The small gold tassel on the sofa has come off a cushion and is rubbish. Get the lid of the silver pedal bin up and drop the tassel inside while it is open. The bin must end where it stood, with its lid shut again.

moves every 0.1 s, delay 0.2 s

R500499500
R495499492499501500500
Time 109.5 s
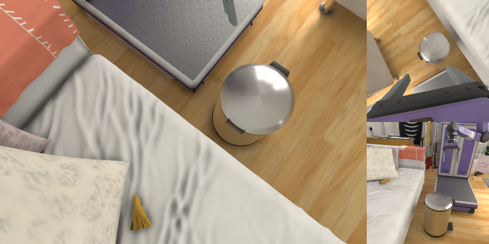C578 R539661354527595485418515445110e535611447

R488498480497503500494
R480498468494505500500
R474498459492507499496
R471497453492508499500
R470497452492507500497
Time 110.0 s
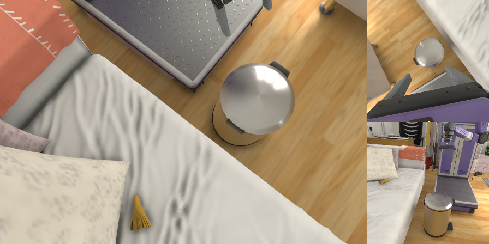C578 R533660344527594478415512449100e535614441

R470497452492507500500
R470497452491508500496
R470496453491508500500
R470496453491508500496
R470497453491508500500
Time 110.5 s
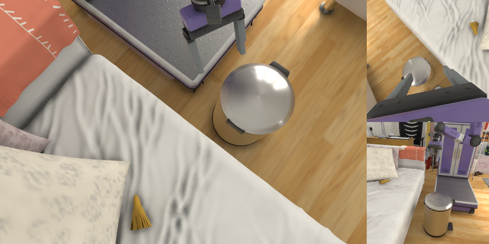C578 R516659317523589460408506461093e533620422

R470497453492508500497
R470496453492508500500
R470496454491508500496
R470496454491508500500
R470496453491507500496
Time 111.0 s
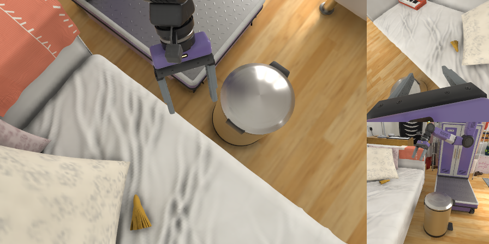C578 R499657291517581444403502474082e529621403

R470496453491507500500
R470496454491508500497
R470496454492508500500
R470496454492508500497
R471496456492508500500
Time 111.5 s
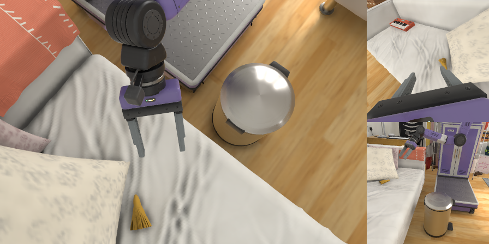C578 R482656265509570430401500487075e524619385

R474497460492507500500
R479497467493506501500
R483497476495505501500
R490498486497503500500
R496499494499501500497
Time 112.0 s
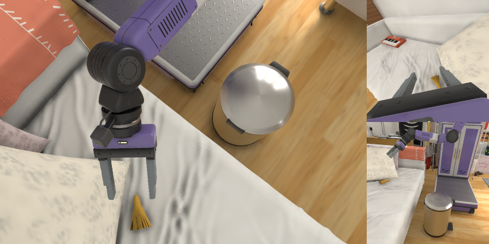C578 R468654243500560420400500500072e519613367

R500499499500501500497
R501499501500501500497
hold
hold
hold
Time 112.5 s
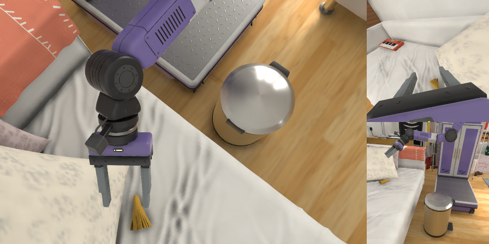C578 R466654240498559419400500502069e518612364

hold
hold
R500497501
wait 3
R500501500e497502502
R500505500e497506502
R500511501e499512501
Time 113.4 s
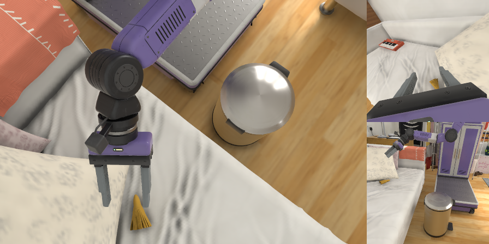C578 R466654240498559419400500502069e518612364

R500516501e500517500
R500521500e500520500
R500523500e499521500
R500522500e500521500
R500520501e500521500
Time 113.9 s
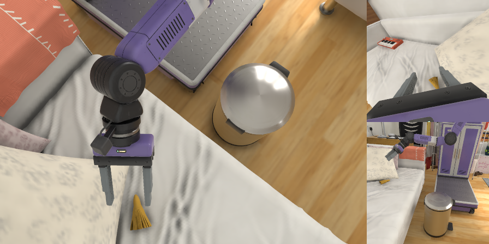C578 R466662240498559419400500502069e517619365

R500519501e500521500
R500519501e500521500
R500519500e500520500
R500519500e500520500
R500519501e500520500
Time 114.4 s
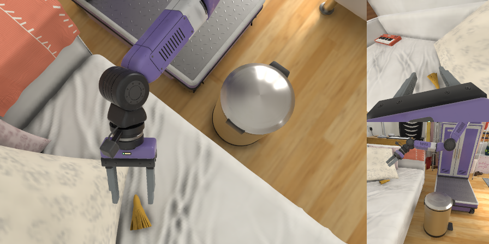C578 R466674240498559419400500502069e517631365

R500518501e500520500
R500517500e500520500
R500518500e500520500
R500519500e500520500
R500519501e500520500
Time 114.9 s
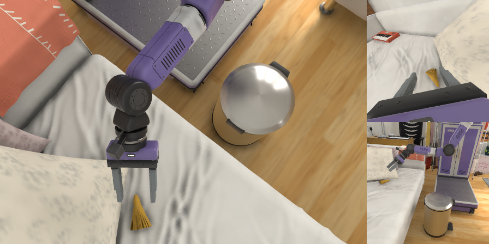C578 R466686240498559419400500502069e517642365

R500517501e500520500
R501513500e500520500
R501507500e500515500
hold
hold
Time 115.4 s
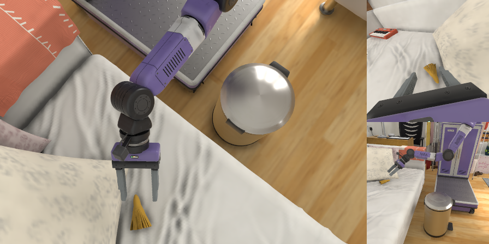C578 R467696240498559419400500502069e517653365

hold
hold
hold
R498504489
R497510476
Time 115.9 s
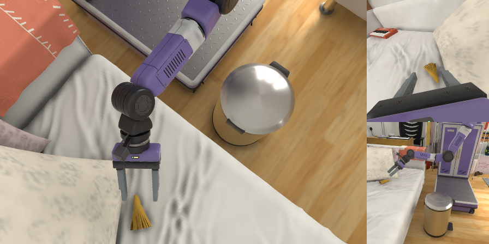C578 R467696240498559419400500502069e517654365

R496513468
R496516466
R497520471
R499523480
R499519490
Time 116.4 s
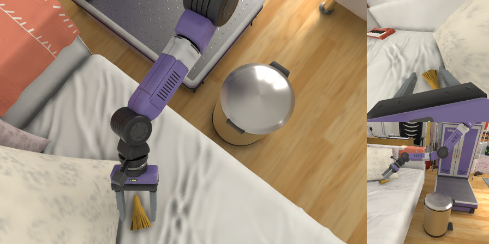C578 R465704226499559419400500502069e512646352

R500513497
R500506500
hold
R500499501
hold
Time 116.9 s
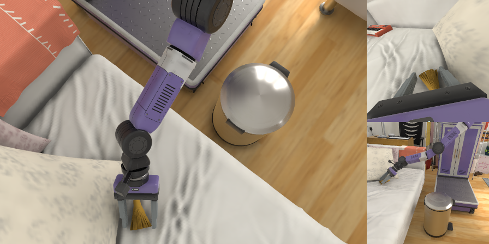C578 R464711221498559419400500502069e506638344

R501499500500499500460
R500499500500499500460
R499498501500500500460
R500498501500500500460
R501499500500500501490
R500499500500500500490
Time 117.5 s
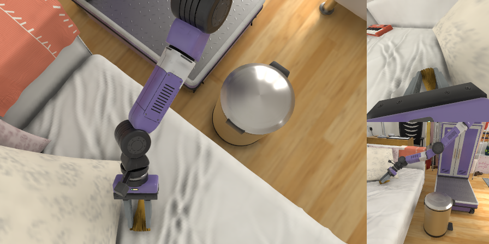C578 R464712222499559419400500502035e506638344

R500499501500500500490
R500498501500500500490
R500498500500500500490
R500498500500500500490
R500498500500500500490
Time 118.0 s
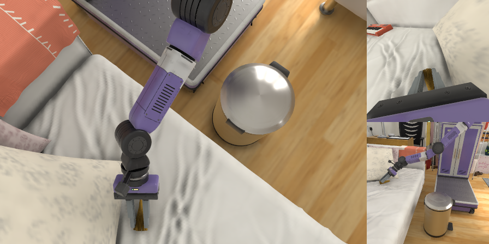C578 R464712222499559419400500502025e506638344

R500499500499500500490
hold
R500498501
R501498501500500500500
hold
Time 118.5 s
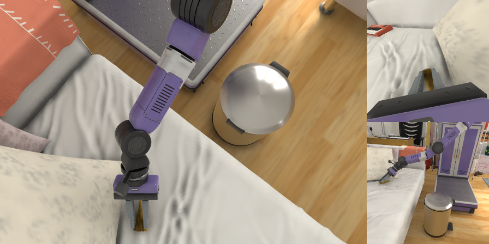C578 R464712221499559419400500502024e506637343

R500499500
hold
hold
R502485502
R504471505
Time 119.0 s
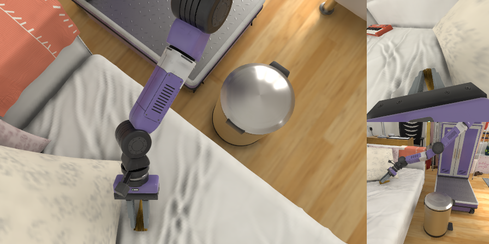C578 R464712221499559419400500502024e506638344

R510462511
R517459518
R526469527
R532482535499500500500
R536492538
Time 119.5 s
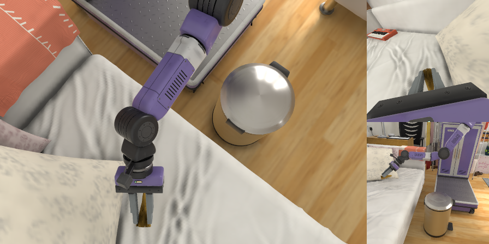C578 R470695228498559419400500502024e515647353

R537497538
R536499539499501500500
R537499539
R537499539
R537499539
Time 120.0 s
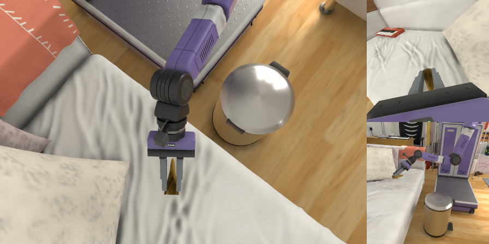C578 R489692249497558419400499504024e527660378

R537500539
R536501538
R536501538499500499500e504499547
R536502539e510497545
R535503538500501500500e520495542
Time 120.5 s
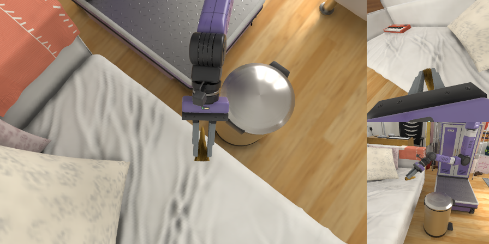C578 R509692270497558419400499503024e529664406

R535503537e528492539
R535503537e532489539
R536503538e537485540
R536504538499500500500e544480539
R536505538e549474537
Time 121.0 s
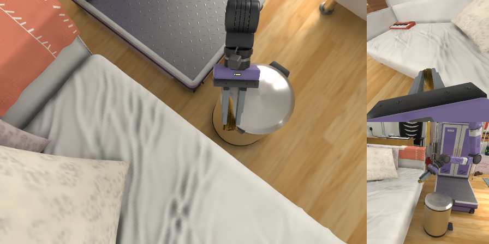C578 R529694292496558418400500505024e541660430

R536506538e552469534
R536506538e552464531
R535506538e548460528
R535507538e542458526
R535508539499501500500e531460525
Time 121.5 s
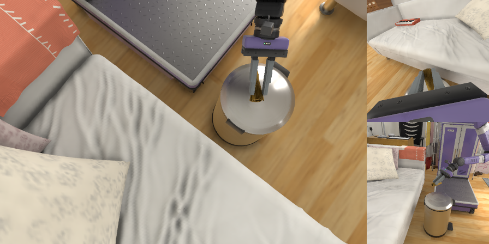C578 R549697313496557418400500505024e568645449

R535508538
R535508538
R535509538
R535513537
R534517536
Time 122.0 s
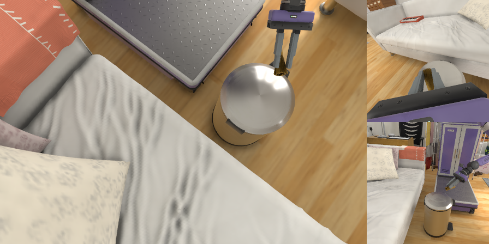C578 R569702334495556417400500506024e583624463

R531520534
R527522531
R522520524500500499500
R516517517
R509510509
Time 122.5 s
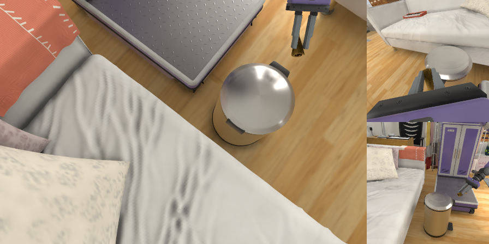C578 R586713353495556417400500506024e583615470

R503504504
hold
R500499500
hold
hold
hold
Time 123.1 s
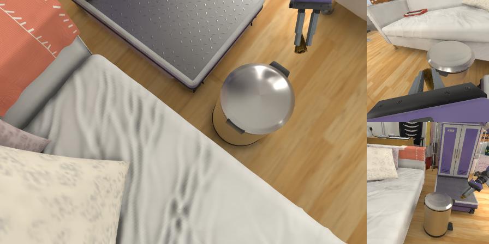C578 R589717357495556417400500506024e582616470

hold
hold
R499499499
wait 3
R499513499
R499527498
R499537497e494527482
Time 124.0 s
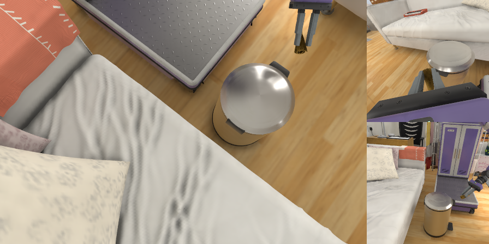C578 R589717356495556417400500506024e582616470

R499543497500500500500
R499544496
R498540495
R495530488
R492519481
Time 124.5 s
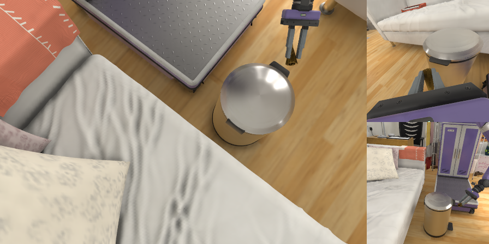C578 R589740355494555417400500507024e578631460

R491507479
R492496481
R495485488
R498477495
R499472498
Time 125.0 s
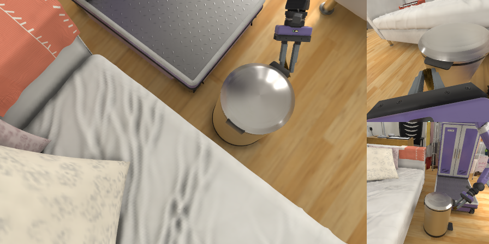C578 R585745345495556417400500507024e575640451

R497467497
R495462494500500501500
R493458491501500501500
R490455487
R487453483500500500500
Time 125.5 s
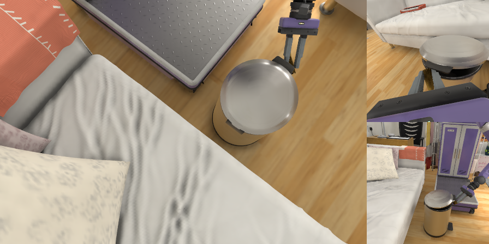C578 R583728343495557418400500506024e580630459

R484453480500501500500
R481455477501501500500e515488498
R479458474e512495493
R477460472501500500500
R475464469
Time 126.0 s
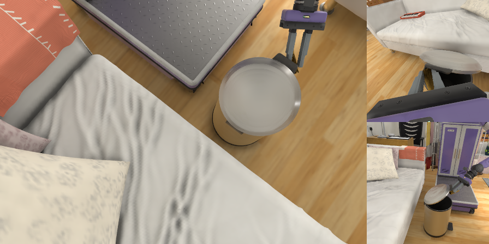C578 R576704333494559419400500507024e589620461

R473468466
R471472464501500500500
R470476463e504524463
R469481462501501500500e499529459
R469486462501501500500
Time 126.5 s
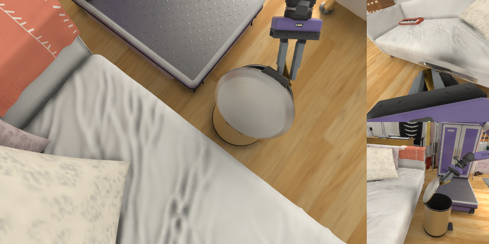C578 R562685316495560420400500506024e595624450

R471490464
R474493468
R479496474500500500500
R486499482501500500500
R498501498
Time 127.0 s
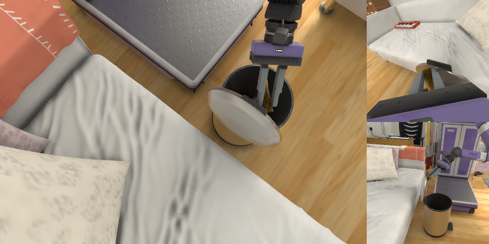C578 R546679297494561421400500507024e592639427

R510505512
R516515521
R517525523
R516535520
R512542517
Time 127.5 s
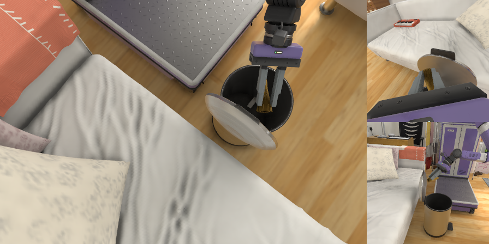C578 R550686302495562421400500507024e592638431

R510544514
R509542512
R507535510
R504525508
R502513505
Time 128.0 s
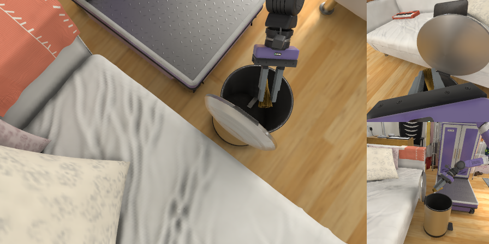C578 R555707309494562421400500507024e588638438

hold
R500499500
hold
R500499500500500500540
hold
hold
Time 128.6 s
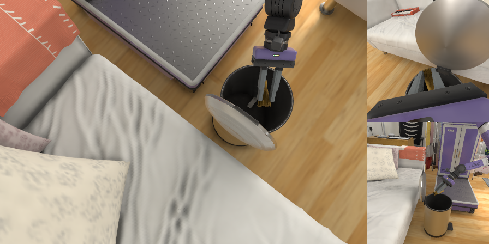C578 R556712311494562422400500507024e586639439

hold
hold
hold
hold
hold
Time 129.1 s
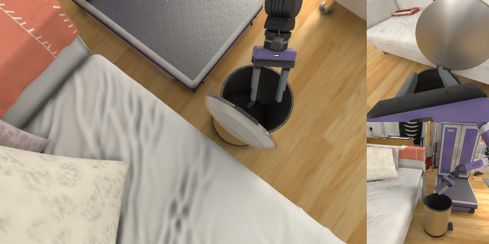C578 R556712311494562422400499507064e586639439

R497487497501498502500
R495474494501496504500e501499499
R492464492502494506500
R490458491503493507500
R489455490503493508500
R489454490503493508500
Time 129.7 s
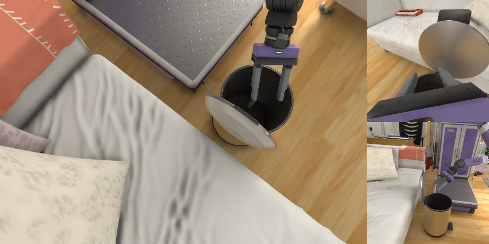C578 R554700308495563423400492500064e587638439

R489454489503493508500
R488456488503492509500
R483461482503492509500
R480468477503493508500
R480482477503494506500
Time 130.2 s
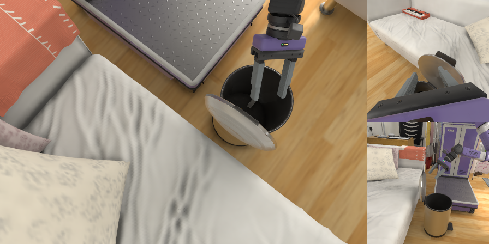C578 R548676302495567426404477485064e587642430

R483494480502496504500
R491499488500498502500
hold
hold
R499508493500500500500
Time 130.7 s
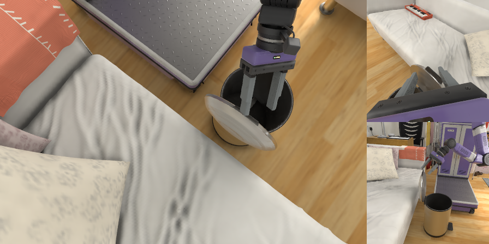C578 R540670292495569428408469476064e575653414

R499518487
R501520488
R505517494500499501500
R511511506500498501500
R517507517500498501500
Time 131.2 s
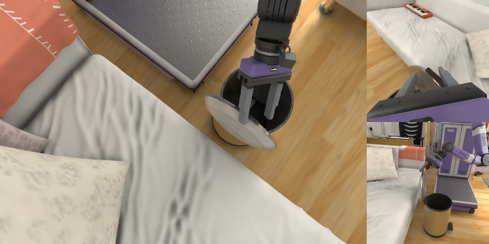C578 R540676288494569428408468477065e574654413

R519504522500497501500
R519503524500497502500
R518503525499496504500
R519504527499495506500
R517507528499494507500
